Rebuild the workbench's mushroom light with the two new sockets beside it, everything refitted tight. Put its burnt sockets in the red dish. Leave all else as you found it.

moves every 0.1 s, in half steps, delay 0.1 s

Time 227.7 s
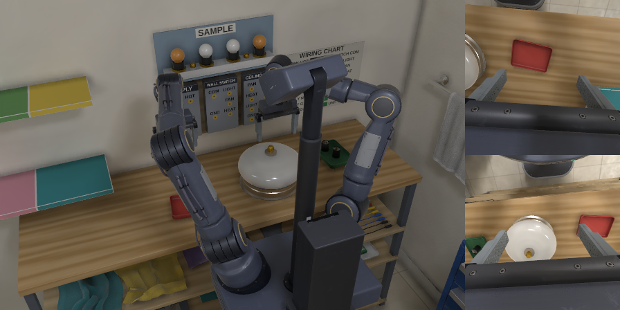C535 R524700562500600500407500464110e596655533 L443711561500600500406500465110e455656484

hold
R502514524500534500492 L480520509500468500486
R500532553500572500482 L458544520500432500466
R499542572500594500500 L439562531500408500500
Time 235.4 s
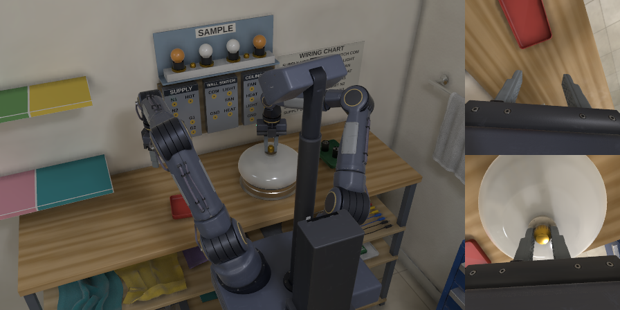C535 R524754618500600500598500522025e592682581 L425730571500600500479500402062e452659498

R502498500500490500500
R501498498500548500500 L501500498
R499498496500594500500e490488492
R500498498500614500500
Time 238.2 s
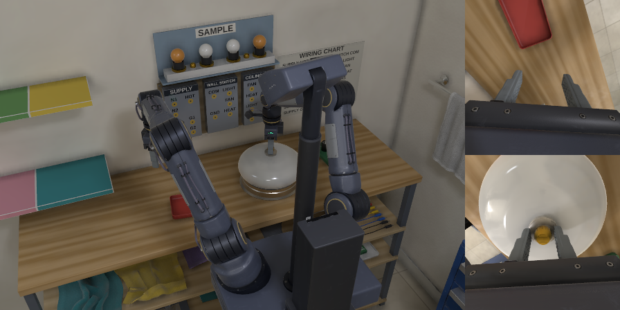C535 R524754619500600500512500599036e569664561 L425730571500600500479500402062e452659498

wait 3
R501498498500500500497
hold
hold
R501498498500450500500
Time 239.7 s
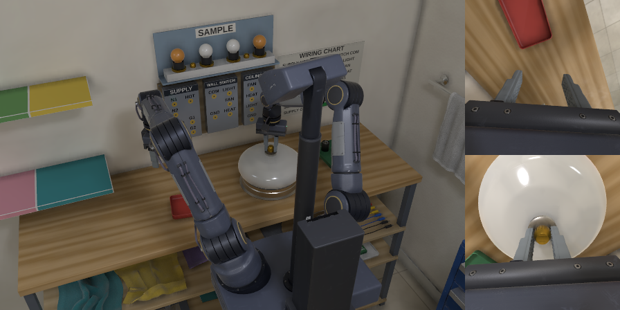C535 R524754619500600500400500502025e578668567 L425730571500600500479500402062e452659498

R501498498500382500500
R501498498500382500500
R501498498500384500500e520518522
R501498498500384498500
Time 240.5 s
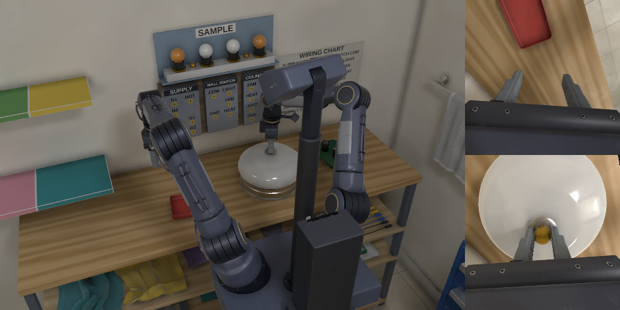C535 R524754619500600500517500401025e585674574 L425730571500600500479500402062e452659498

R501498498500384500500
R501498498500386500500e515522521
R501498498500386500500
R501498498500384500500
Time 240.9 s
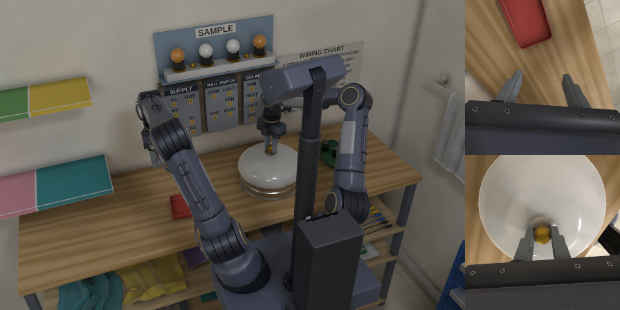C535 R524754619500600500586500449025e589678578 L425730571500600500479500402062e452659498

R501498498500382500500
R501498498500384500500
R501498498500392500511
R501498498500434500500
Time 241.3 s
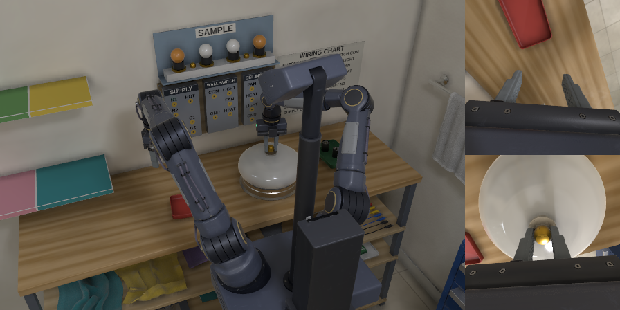C535 R524754619500600500595500530025e591681581 L425730571500600500479500402062e452659498

R501498498500488500500e503510505
R501500498500550500500
R500500498500594500500
R500498498500612500500
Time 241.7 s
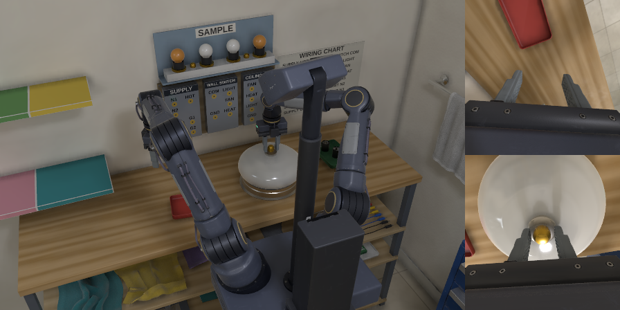C535 R524754619500600499600500504036e591681580 L425730571500600500479500402062e452659498

R500498498500616502500
R501498498502618500500
R501498498500614500500
R501498498500614500500e488488491
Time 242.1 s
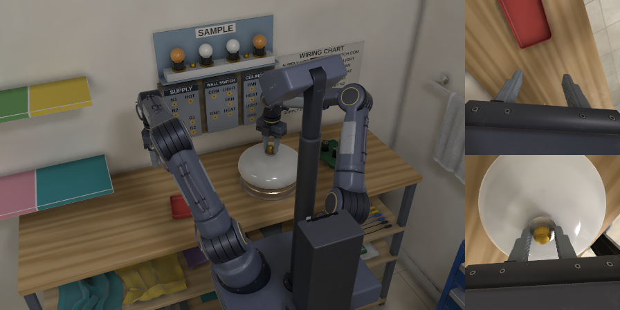C535 R524754618500600500567500426036e587676576 L425730571500600500479500402062e452659498

R502498500500616500500
R500498498500616500500
R501498498500614500500
R501500498500616500500
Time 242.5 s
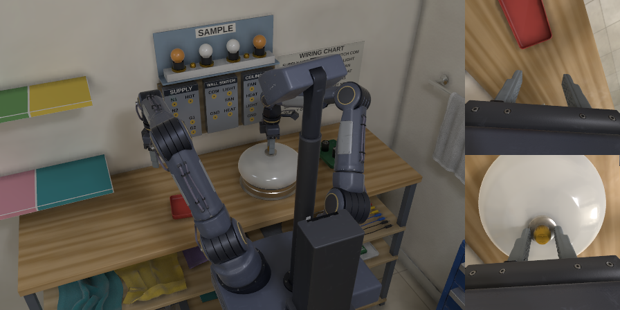C535 R524754619500600500486500401036e584672573 L425730571500600500479500402062e452659498

R501500498500614500500
R500498498500616500500
R500498498500618500500
R502498500500616500500
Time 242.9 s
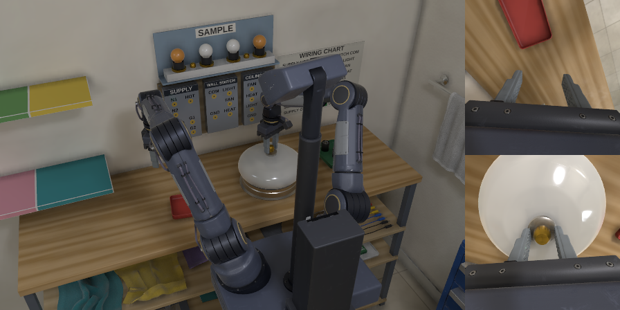C535 R524754618500600500416500446036e580669569 L425730571500600500479500402062e452659498

R502498500500616500500e486492491
R501498498502616500500
R501500498500616500500
R501498498500614500500
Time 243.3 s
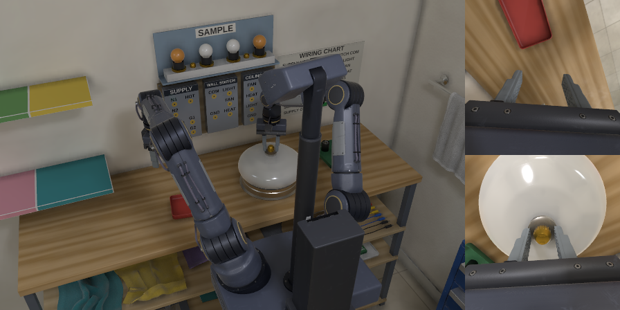C535 R524754618500600500405500530036e576667567 L425730571500600500479500402062e452659498

R502498500500616500500
R501498498500616500500
R501498498500614500500
R501500498502616500500
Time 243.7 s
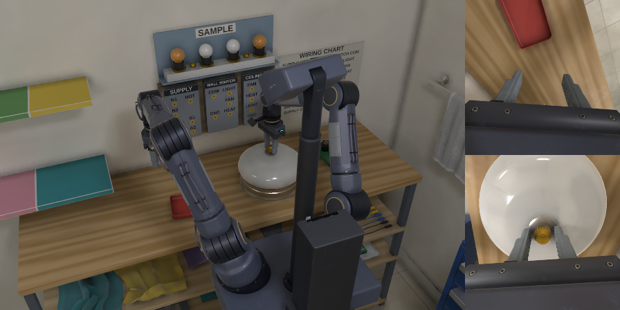C535 R524754619500600499462501592036e571665563 L425730571500600500479500402062e452659498

R500500498502608500486e483496490
R500498498500564500500
R502498500500520502500
hold
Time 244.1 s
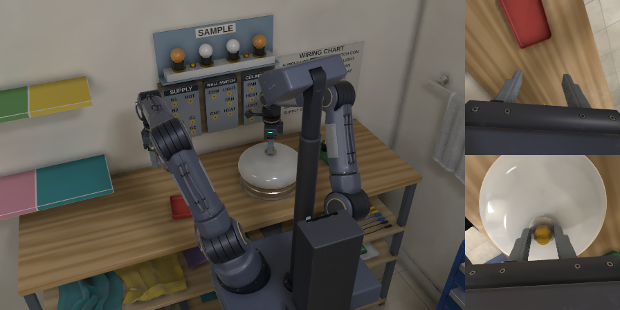C535 R524754619500600500511500599034e569664562 L425730571500600500479500402062e452659498

R501498498500498500500
R501498498
hold
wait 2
R501498498500450500500
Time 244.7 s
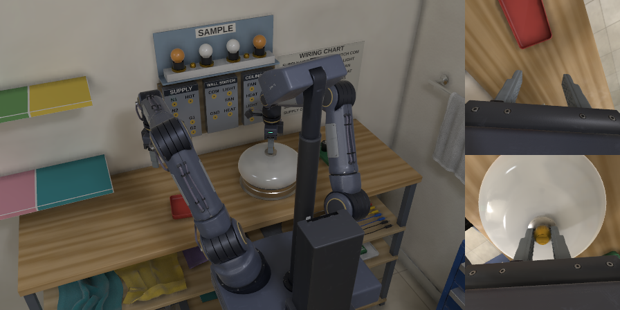C535 R524754619500600500510500599025e569664562 L425730571500600500479500402062e452659498

R501498498500402500500
R501498498500386500500
R501498498500384500500
R501498498500382500500
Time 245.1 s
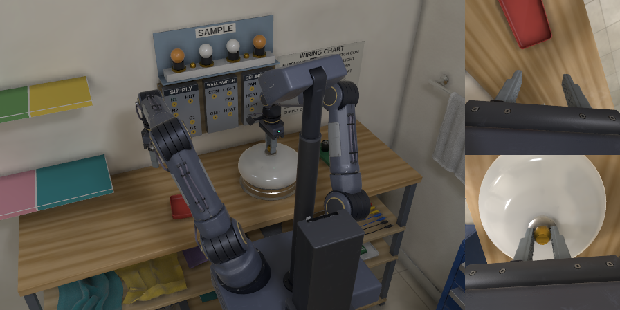C535 R524754619500600500436500577025e573666564 L425730571500600500479500402062e452659498

R501498498500384500500
R501498498500384500500
R501498498500384500500
R501498498500384500500e521514520
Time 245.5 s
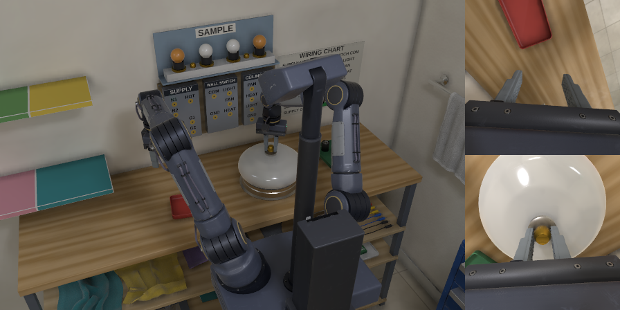C535 R524754619500600500400500501025e577668567 L425730571500600500479500402062e452659498

R501498498500384500500
R501498498500384500500
R501498498500384500500
R501498498500382500500
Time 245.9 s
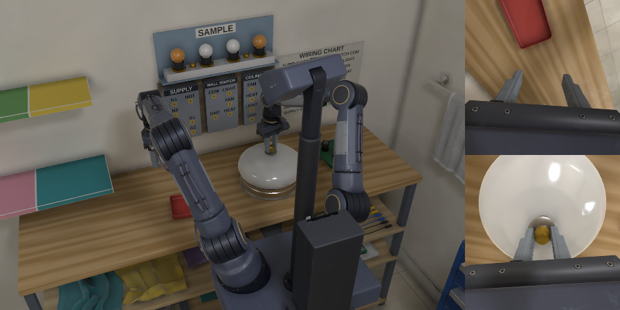C535 R524754619500600500435500424025e582670571 L425730571500600500479500402062e452659498

R501498498500384500500
R501498498500384500500
R501498498500384500500e517520521
R501498498500384500500
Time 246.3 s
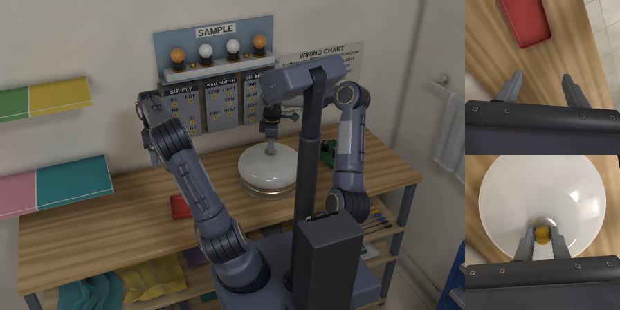C535 R524754619500600500516500401025e585674574 L425730571500600500479500402062e452659498

R501498498500384500500
R501498498500384500500
R501498498500384500500
R501498498500386500500
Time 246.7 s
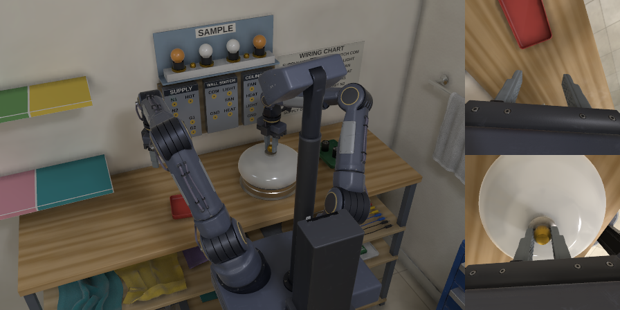C535 R524754619500600500586500449025e589677577 L425730571500600500479500402062e452659498

R501498498500384500500e515526519
R501498498500386500500
R501498498500394500511
R501498498500434500500
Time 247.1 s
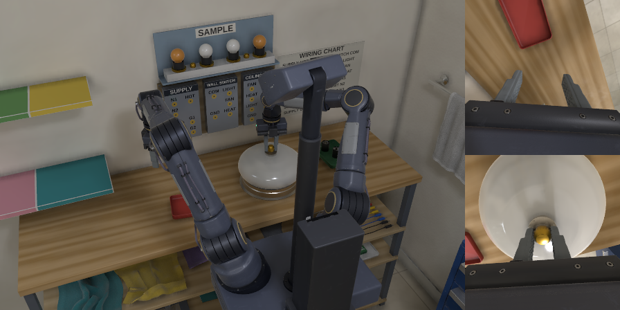C535 R524754619500600500595500530025e592682581 L425730571500600500479500402062e452659498

R501498498500488500500
R501498498500548500500
R501498498500592500500
R501498498500612500500
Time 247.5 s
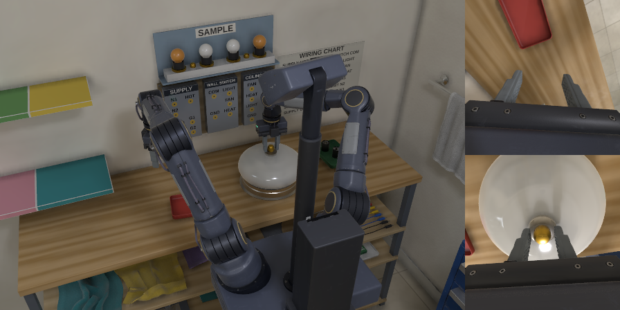C535 R524754619500600500600500505036e591680579 L425730571500600500479500402062e452659498

R500498498500614500500e487484489
R500500498500614500500
R502498500502612500500
R501498498502614500500
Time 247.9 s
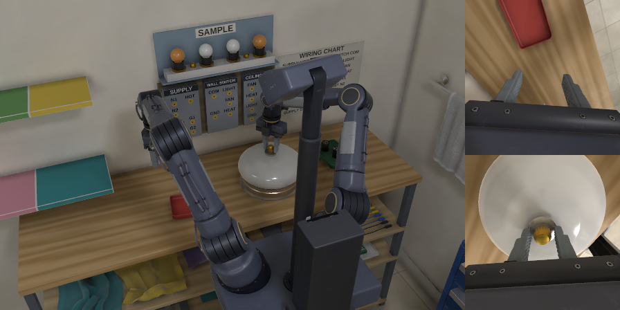C535 R524754619500600500569500428036e588676576 L425730571500600500479500402062e452659498

R501498496500616500500
R500498498500616502500
R500498500500616502500e488490491
R501500498500612500500
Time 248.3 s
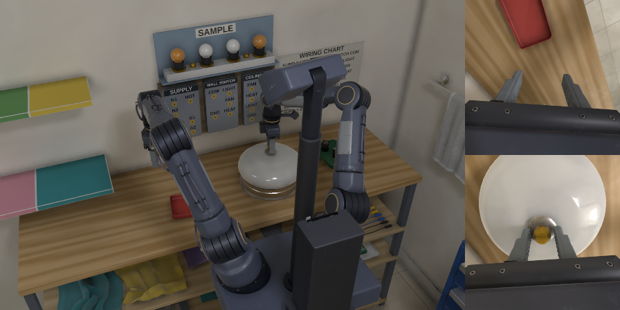C535 R524753619500600500490500400036e584673573 L425730571500600500479500402062e452659498

R501498498500614500500
R501498498500614500500
R502498500500612500500
R502498500500614500500
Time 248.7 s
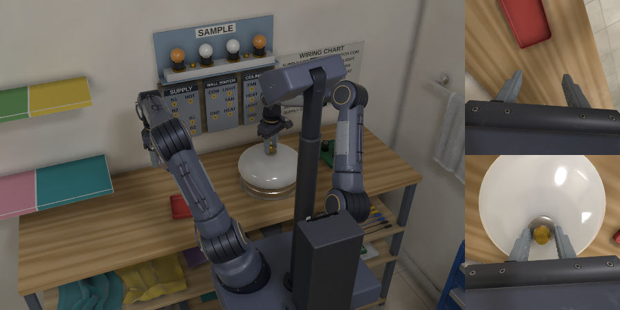C535 R524753619500600500419500442036e580670570 L425730571500600500479500402062e452659498

R501498498500616500500
R501500498500612502500
R501500498500614502500
R501498498500614500500e484494492
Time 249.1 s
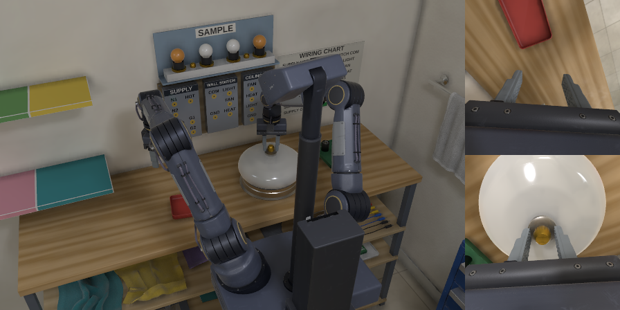C535 R524754618500600500403500523036e576667566 L425730571500600500479500402062e452659498

R500498498500616500500
R500498498500614500500
R502498500500604500486
R502498500500562500500
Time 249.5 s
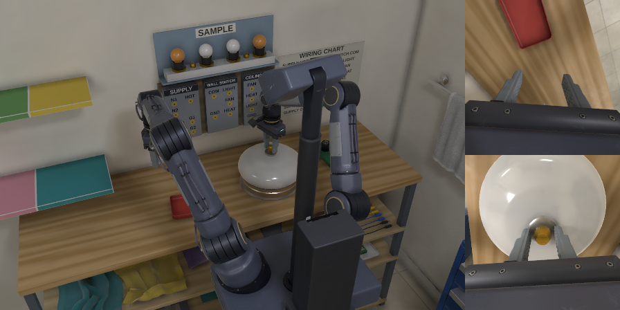C535 R524753619500600500452500588036e572665564 L425730571500600500479500402062e452659498

R501500498500518500500
hold
hold
hold
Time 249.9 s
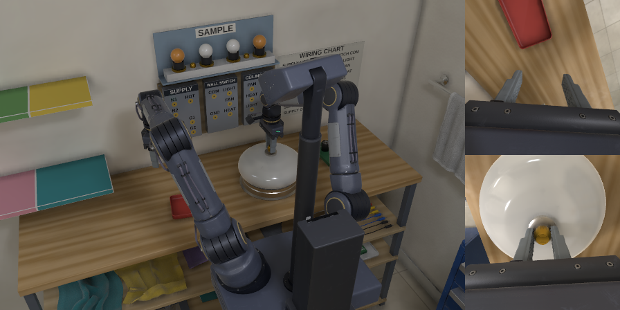C535 R524753619500600500459500591025e572665564 L425730571500600500479500402062e452659498

hold
R501500498500452500500
R501500498500404500500
R501500498500384500500
R501500498500386500500
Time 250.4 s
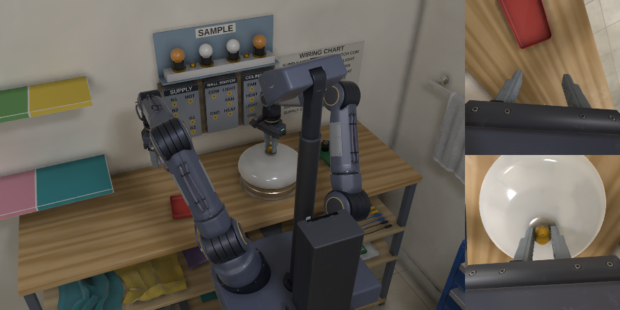C535 R524753619500600500417500555025e575666565 L425730571500600500479500402062e452659498

R502500500500386500500
R502500500500386500500e523514519
R502500500500384500500
R502500500500386500500
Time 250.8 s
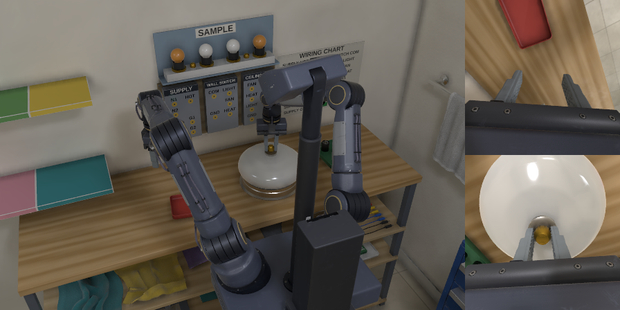C535 R524753618500600500404500473025e579669569 L425730571500600500479500402062e452659498

R500500498500388500500
R500500498500388500500
R500500498500386500500
R500500498500384500500
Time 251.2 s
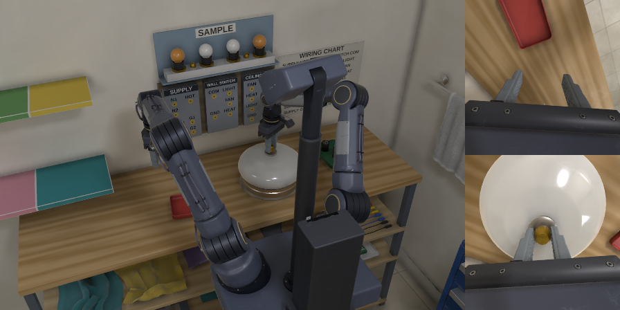C535 R524753619500600500456500410025e583671571 L425730571500600500479500402062e452659498

R500500498500384500500
R500500498500386500500e519520520
R500500498500384500500
R500500498500388500500
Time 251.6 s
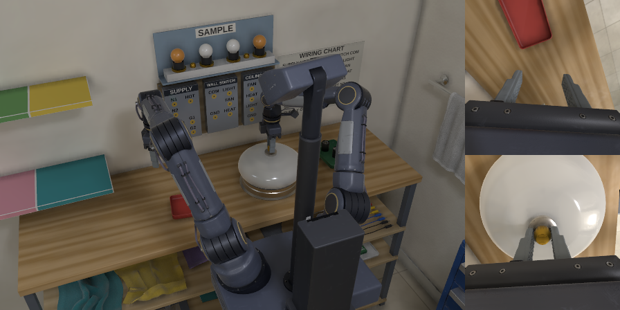C535 R524753619500600500541500409025e587675575 L425730571500600500479500402062e452659498

R500500498500388500500
R500500498500386500500
R501500496500384500500
R501500496500386500500e515524519
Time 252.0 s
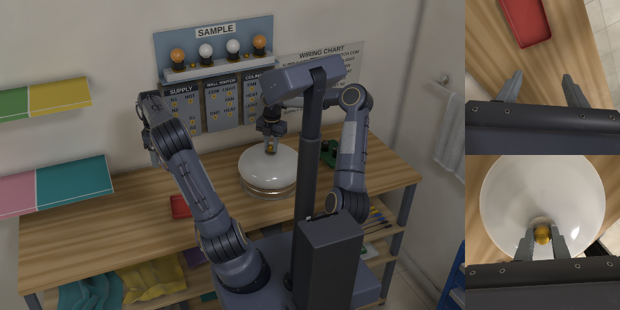C535 R524753619500600500595500469025e589678578 L425730571500600500479500402062e452659498

R501500496500384500500
R501500496500396500511
R501500496500438498500
R501500498500492498500
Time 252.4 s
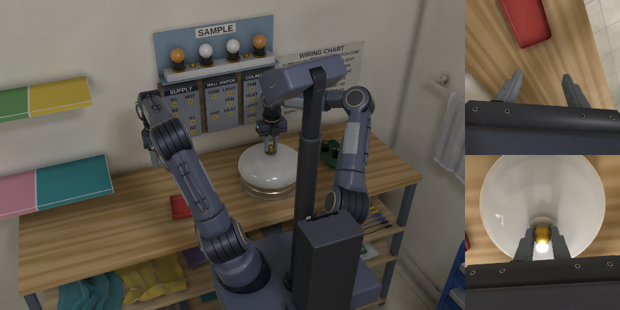C535 R524753619500600500592500539026e592682581 L425730571500600500479500402062e452659498

R501500498500548500500
R501498498500592502500
R501498498500612500500
R500498498500614500500e488486491
